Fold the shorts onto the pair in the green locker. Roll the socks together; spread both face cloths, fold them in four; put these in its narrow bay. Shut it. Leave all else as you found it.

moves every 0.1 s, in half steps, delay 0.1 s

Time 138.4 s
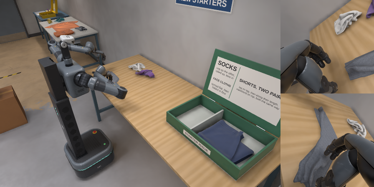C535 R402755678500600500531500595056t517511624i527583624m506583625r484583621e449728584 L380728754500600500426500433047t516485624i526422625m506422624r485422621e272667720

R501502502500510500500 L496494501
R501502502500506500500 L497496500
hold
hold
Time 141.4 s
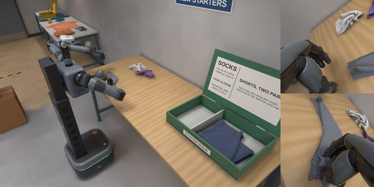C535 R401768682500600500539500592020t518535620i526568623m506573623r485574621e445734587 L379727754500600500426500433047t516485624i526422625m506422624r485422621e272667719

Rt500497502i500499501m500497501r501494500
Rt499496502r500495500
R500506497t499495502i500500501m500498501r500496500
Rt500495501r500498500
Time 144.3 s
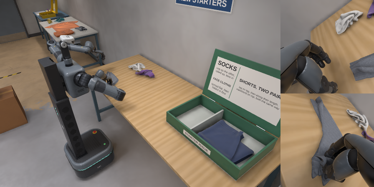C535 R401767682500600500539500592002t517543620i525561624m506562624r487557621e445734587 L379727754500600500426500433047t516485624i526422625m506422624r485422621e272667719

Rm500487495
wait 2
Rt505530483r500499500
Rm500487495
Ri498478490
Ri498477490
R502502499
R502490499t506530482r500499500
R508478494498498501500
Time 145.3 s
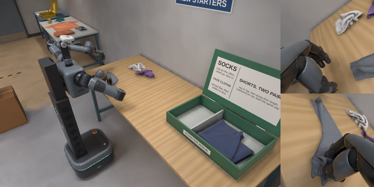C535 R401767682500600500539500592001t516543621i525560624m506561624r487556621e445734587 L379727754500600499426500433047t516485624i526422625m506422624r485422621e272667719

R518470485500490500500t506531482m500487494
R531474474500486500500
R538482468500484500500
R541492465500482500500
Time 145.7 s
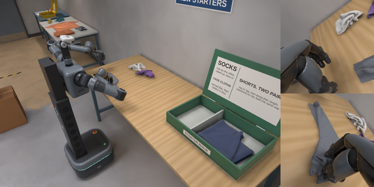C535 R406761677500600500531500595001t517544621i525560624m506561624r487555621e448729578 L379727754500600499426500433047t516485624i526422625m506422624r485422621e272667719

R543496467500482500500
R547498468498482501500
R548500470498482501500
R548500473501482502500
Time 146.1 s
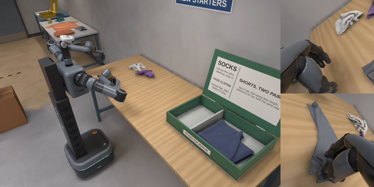C535 R416761671500600499518501598001t517544621i525561624m506561624r487555621e450721564 L379727754500600499426500433047t516485624i526422625m506422624r485422621e272667719

R549502474501482502500m500487494e503448445
R552500475500482500500
R552500475500484500500
R550500476500484500500
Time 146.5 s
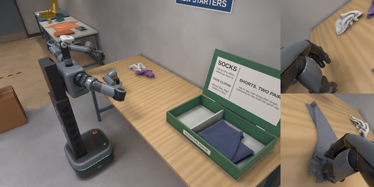C535 R427761665500600500505500600001t517544621i525561624m506561624r487555621e450710553 L379727754500600499426500433047t516485624i526422625m506422624r485422621e272667719

R547500476500482500500
R550498476500484500500
R550500476500486500500
R550500476500488500500
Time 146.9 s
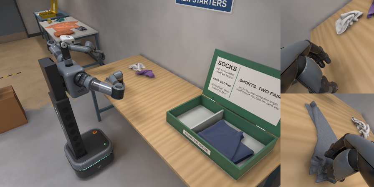C535 R437761660500600500493500600001t517544621i525561624m506561624r487555621e448701547 L379727754500600499426500433047t516485624i526422625m506422624r485422621e272667719

R552500477500488500500
R552500477498488501500
R550502476498488501500
R550502479500488500500
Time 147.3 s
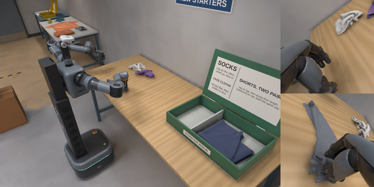C535 R448761655499600499484501599000t517544621i525561624m506561624r487555621e447696544 L379727754500600500426500433047t516485624i526422625m506422624r485422621e272667719

R551500480500488500500
R543500482500490500500
R531500487499492498500
R519500492499494498500
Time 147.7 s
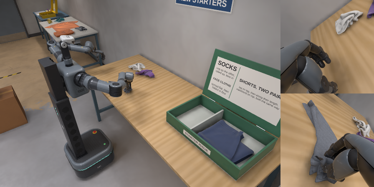C535 R457762651500600499477500597000t518544621i525561624m506561624r487555621e447694543 L379727754500600500426500433047t516485624i526422625m506422624r485422621e272667719

R512500495
R507500496
hold
hold
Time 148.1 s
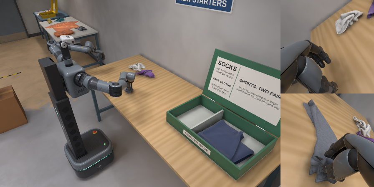C535 R459761651500600499475501597000t518544621i525561624m506561624r487555621e447694544 L379727754500600500426500433047t516485624i526422625m506422624r485422621e272667719

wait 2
R500498497511498504500
R502494496524498506500
R500494494526500506500
R500496494526500506500
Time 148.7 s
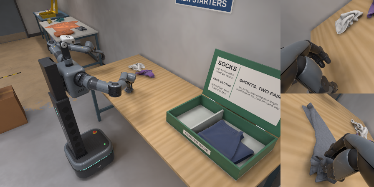C535 R459761650497599510475490596000t518544621i525561625m506561624r487555621e444693540 L379727754500600499426500433047t516485624i526422625m506422624r485422621e272667719

R502496496526500506500
R503498497526500506500i498476489m500487494r500499500e490500485
R502500496526500506500
R500500494528500508500
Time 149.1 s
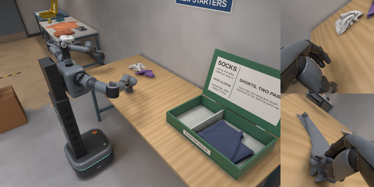C535 R459760650493595529476470592000t518545620i525561625m506561625r487555621e442693536 L379727754500600500426500433047t516485624i526422625m506422624r485422621e272667719

R500502494528500508500
R502504496526500506500
R502506493525500508500e480556483
R502508493525498508500i498475489
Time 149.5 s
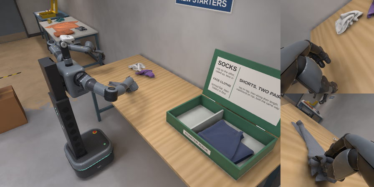C535 R459760650488587547478451585000t518545620i525562625m506561625r487554621e438701532 L379727754500600499426500433047t516485624i526422625m506422624r485422621e272667719

R502510490526500506500m500486494e467580483
R504510489526500506500e461584485
R504514483521500506500e464570488
R503512482514500504500e471550493
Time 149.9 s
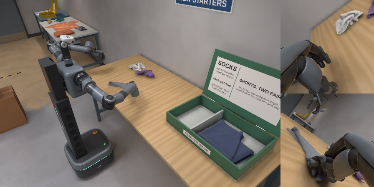C535 R460761648484576563480435574000t518545620i525562625m506561625r487554621e431717529 L379727754500600499426500433047t516485624i526422625m506422624r485422621e272667719

R504510481507500502500e478530492
R506510476e482516491
R506508476e484514493
R505506478e484512493
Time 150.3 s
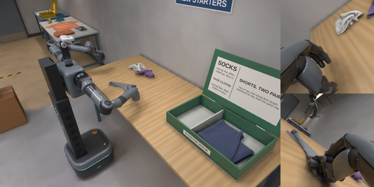C535 R461764644483573566481432571000t518546620i525562625m506561625r487554621e426721527 L379727754500600499426500433047t516485624i526422625m506422624r485422621e272667719

R503504485e492506496
hold
hold
hold
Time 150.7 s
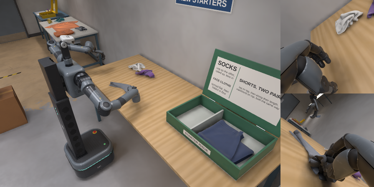C535 R461764641483573566481432571000t518546620i525562625m506561625r487554621e425722527 L379727754500600499426500433047t516485624i526422625m506422624r485422621e272667719

hold
R502502490
R506506482e488510495
R506508476e482516494
R505508478t505529483e483514496
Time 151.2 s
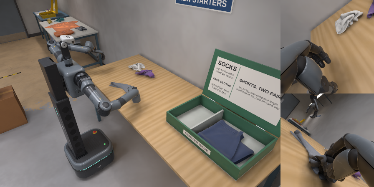C535 R462765639483573566481432571000t518546620i525562625m506561625r487554621e423724526 L379727754500600499426500433047t516485624i526422625m506422624r485422621e272667719

R504502486t503521490i498479492m500488495r500501500e487510498
R502498493t500502499i499490497m500495498r500505500e490510498
R502494496t499487503i500499499m500501499r499508500e492510499
R500494497i500498499m500499499r500505500e492510499
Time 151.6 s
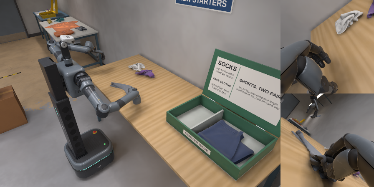C535 R463765636483573566481432571001t518543621i525562625m506561625r487557621e421726525 L379727754500600499426500433047t516485624i526422625m506422624r485422621e272667719

R502494496t499483503i501505500m500506500r499508500
R500496494t500491501i500503500m500503500r500503500
R500496494t500492500i501507500m500507500r499507500
R500496494498500501500t500495500i501506500m500505500r499506500e493506498
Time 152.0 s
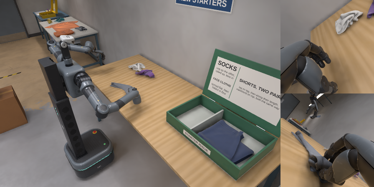C535 R463764635483573566481432571020t517528624i525564625m506565625r486564621e420726525 L379727754500600499426500433047t516485624i526422625m506422624r485422621e272667719

R502498490489500499500t500497500e493500495
R504502486478500495500i500502500
R506502482475500492500
R504504481474500494500
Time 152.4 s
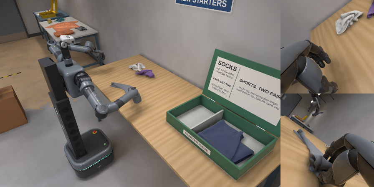C535 R464764633484580558480440577028t517524624i526570625m506569625r485570621e421722523 L379727754500600500426500433047t516485624i526422625m506422624r485422621e272667719

R504502483474500494500
R506502485474500494500
R504500486474500494500
R504498486472500492500t500498500
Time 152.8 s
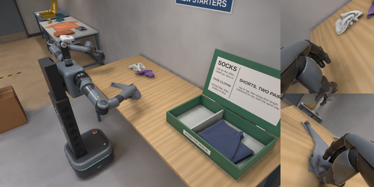C535 R465765628489590541478457588028t517525623i526570625m506569625r485570621e425711522 L379727754500600500426500433047t516485624i526422625m506422624r485422621e272667719

R504496486474500491500e521434503
R502496487475500492500t500499500
R502496490474500494500
R502492490474498494500t500497500i500503500m500503500r500503500
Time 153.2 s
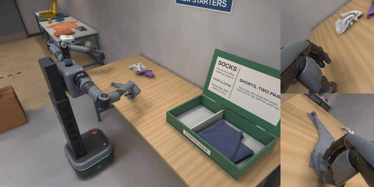C535 R466765625494597523476476594030t517523623i526570625m506569625r485570621e429698523 L379727754500600500426500433047t516485624i526422625m506422624r485422621e272667719

R504476492471500493500
R500458494469500492500m500503500
R499454498469498492500t500496500i500504500m500505500r500504500
R498458504469498492500t500498500i500502500m500503500r500502500
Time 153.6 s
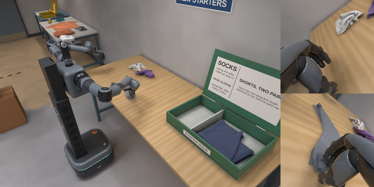C535 R466759622500600501475499597035t517521623i526573625m506573625r485573621e432687526 L379727754500600500426500433047t516485624i526422625m506422624r485422621e272667719

R496466514468500493500t500493500i501507500m500506500r499506500
R495470525468500493500t500498500i500502500m500502500r500502500
R491476539469500492500t500493500i501507500m500506500r499506500
R487478550469500492500t500498500i500502500m500502500r500502500
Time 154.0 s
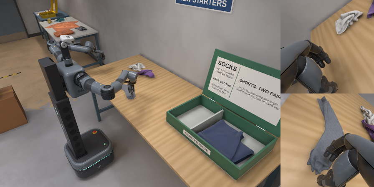C535 R466752625505597478475523594046t517516623i526578625m506578625r485578621e439694533 L379727754500600500426500433047t516485624i526422625m506422624r485422621e272667719

R484484555472500492500t500493500i501506500m500507500r499507500
R486488554476498494500t500494500i501505500m500506500r499506500
R492494533486498496500
R496496511
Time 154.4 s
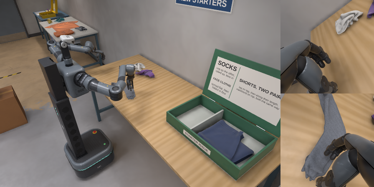C535 R463749635510591460477541588059t516509624i527584625m506585625r484585621e449703548 L379727755500600500426500433047t516485624i526422625m506422624r485422621e272667719

Ri500501500
hold
hold
hold
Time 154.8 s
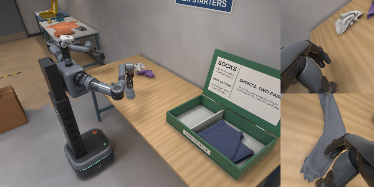C535 R463748635511591459477542588062t516507623i527586625m506586625r484586621e448703548 L379727754500600500426500433047t516485624i526422625m506422624r485422621e272667719

R506508485514502504500t500501500m500499500r500496500
R511516467526504506500t501509500i500495500m500497500r501494500
R513522460532506507500t500503500i500498500m500498500r500499500
R512526464532504507500t500506500i499493500m500493500r500496500
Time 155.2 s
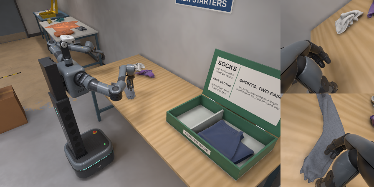C535 R464751632507595471477530593056t517512624i527583625m506585625r484582621e442699537 L379727755500600499426500433047t516485624i526422625m506422624r485422621e272667719

R510530471532504507500t500504500i499490500m500489500r500495500
R509532479532504507500t500506500i499488500m500488500r501492500
R506534485529504507500t500509500i500495500m500494500
R504538489525504505500t500503500i500497500m500496500r501494499
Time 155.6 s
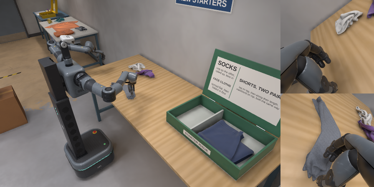C535 R466757627501600494479506598039t517517624i526572625m506573625r485576621e434694528 L379727754500600499426500433047t516485624i526422625m506422624r485422621e272667719

R502542493521502503500t500503500e486510486
R502542496515500503500t500502500i500497500r500497500
R500528497508500504500t501510498i499494499m500497499
Rt500501500i500499500m500499500r500498500
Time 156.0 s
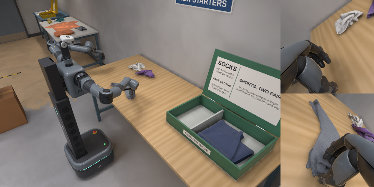C535 R466766627498600508480492598032t517522624i526570625m506570625r485571621e432697525 L379727754500600499426500433047t516485624i526422625m506422624r485422621e272667719

Rt500499500i500502500m500501500r500499500
hold
Rr500501500
R500502500
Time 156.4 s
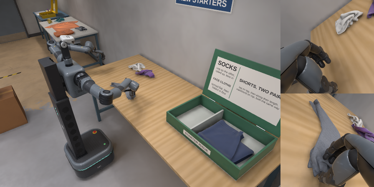C535 R466766627498600508480491598031t517523623i526571625m506571625r485570621e432697525 L379727754500600500426500433047t516485624i526422625m506422624r485422621e272667719

R500504500
R500506500
R500506500
R500504500
